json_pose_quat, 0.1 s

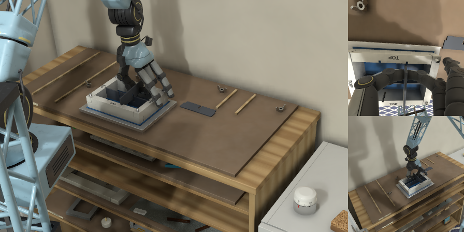R 673 -113 68, 0 -6 -100, -32 -94 6, 0, tips 0 -13 157, 30 98 176, 0 8 159, -30 95 177. Camera -851 -687 1010, 80 25 -54, 25 -97 -6
{"arm": {"position": [0.673, -0.113, 0.068], "rotation": [0.032, 0.986, -0.163, 0.005], "gripper": 0.000, "thumb": [0.000, -0.013, 0.157], "index": [0.030, 0.098, 0.176], "middle": [0.000, 0.008, 0.159], "ring": [-0.030, 0.095, 0.177]}}

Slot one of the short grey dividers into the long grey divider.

{"arm": {"position": [0.669, -0.113, 0.067], "rotation": [0.032, 0.986, -0.163, 0.006], "thumb": [0.000, 0.001, 0.149], "index": [0.030, 0.097, 0.176], "middle": [0.000, -0.016, 0.143]}}
